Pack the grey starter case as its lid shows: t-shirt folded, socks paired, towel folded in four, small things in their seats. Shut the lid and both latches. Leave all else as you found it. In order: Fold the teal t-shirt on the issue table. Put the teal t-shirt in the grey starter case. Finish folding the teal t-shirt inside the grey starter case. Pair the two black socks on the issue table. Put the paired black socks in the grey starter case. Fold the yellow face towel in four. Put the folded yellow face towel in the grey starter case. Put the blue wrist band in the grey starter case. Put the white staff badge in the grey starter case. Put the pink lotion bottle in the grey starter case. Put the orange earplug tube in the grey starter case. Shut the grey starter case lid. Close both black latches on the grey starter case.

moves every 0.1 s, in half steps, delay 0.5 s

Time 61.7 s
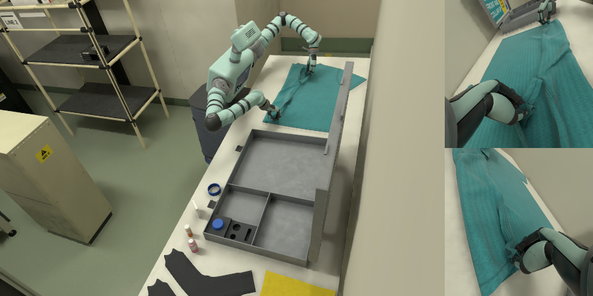C543 R524787603493600503600507505000t514536602i518548604m503547604e445740554 L591781703469594513481480596002t513465603i518451605m504452605e563719780

R498486478499514508500 L502490501
R500492485498510504500t500509496 L502494501
R499496493499504502500t501510496i500490496m500497499
hold
hold
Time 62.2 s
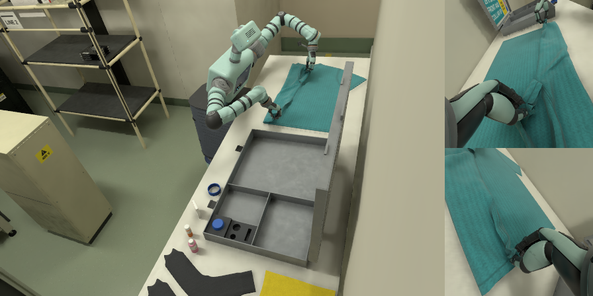C543 R524781600484598507598517494000t514536602i518548605m504547604e446737554 L590776704469594513481480596002t513466603i518451605m504452605e561720782

hold
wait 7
Le509508499
hold
Le506510500
hold
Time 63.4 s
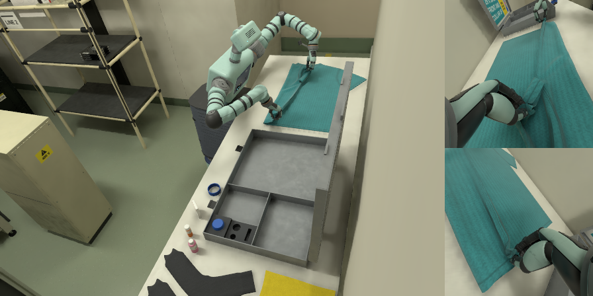C543 R524780597481598508597520488000t514536603i518548605m504546603e447736555 L590776704469594513481480596002t513466603i518451605m504452605e561719781

R498496499 Le509516499
hold
Le506516500
Le506518502
Le509524499
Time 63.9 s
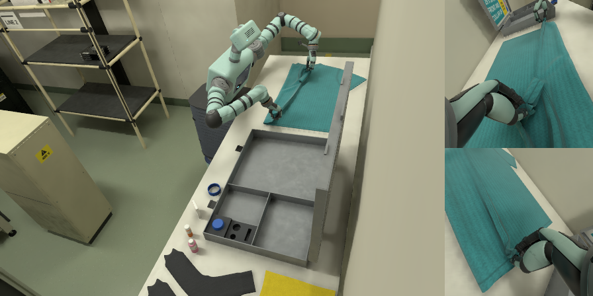C543 R523780597481598508597520488000t514536603i518548605m504546603e447735555 L590775704469594513481480596002t513466603i518451605m504452605e562721782

hold
Le509526499
Le511536500
Le510542502
L497496501e514550497
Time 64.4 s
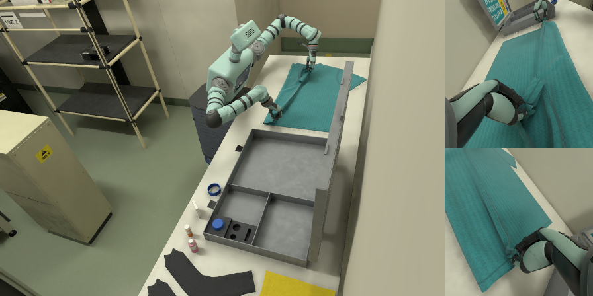C543 R524780597481598508597520488000t514536603i518548605m504546603e447735555 L590775704469594513481480596002t513466603i518451605m504452605e562725783

L496494500e513558499
R496494500501502503500 L490488504e510546497
R492488503 L484478508501498503500
R487484505502500505500 L474468511503496503500
R483482506501500507500 L466462514503496503500
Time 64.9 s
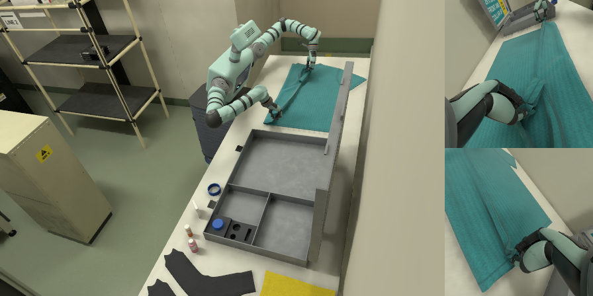C543 R523780597481598508597520488000t514536603i518548605m504546603e447735555 L590775704468594513481480596002t513466603i518451605m504452605e563731784

R481484505503502508500 L463462517504496506500e478462513
R481486505503502508500 L462464519504496506500e482484512
R481486505503502508500 L459466520504496506500e486506514
R482488508503502510500 L458470519504496506500e491518511
R479488509503502510500 L456472519506496507500
